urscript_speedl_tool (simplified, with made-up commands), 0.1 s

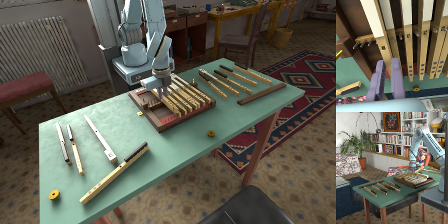R -46 394 602, 0 100 0, 85 0 53, 11. Base. Camera 479, -5 63 78, 100 8 0

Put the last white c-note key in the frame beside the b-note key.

speedl(in_tool([-0.002, 0.007, 0.026, 0.00, 0.00, 0.00]), a=5)
rq_move(255)
set_base([0.000, 0.000, 0.00])
